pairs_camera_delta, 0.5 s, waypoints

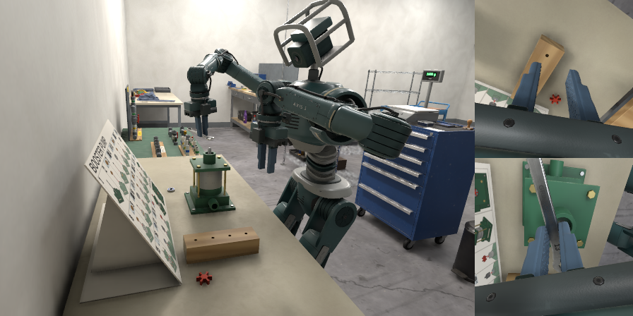R -130 -94 1125, 3 93 38, 80 -25 55, 13. L 82 25 858, -4 95 30, 55 27 -79, 31. Base. Camera 523, 4 -96 -29

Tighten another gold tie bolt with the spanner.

R: position x=+12 y=+60 z=+94 rotation rx=+5.8 ry=-15.8 rz=-7.9 grip=-13 | L: position x=-1 y=+0 z=+0
